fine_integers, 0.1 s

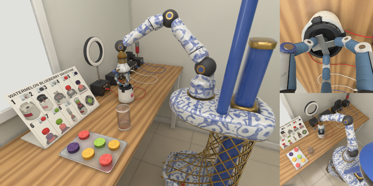R 550 67 127, -2 -1 -100, 84 -55 -1, 39, tips 0 -28 146, 24 13 146, -24 13 146. Base. Camera 2 920 585, 40 -79 -47, -90 -44 -3
54985,6688,12677,-27631,-14922,359,3914,0,-2802,14634,2447,1289,14609,-2354,1328,14588,0,0,0

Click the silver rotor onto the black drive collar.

54992,6693,12753,-27629,-14921,384,2493,0,-2702,14634,2347,1189,14609,-2255,1328,14588,-2,7,0
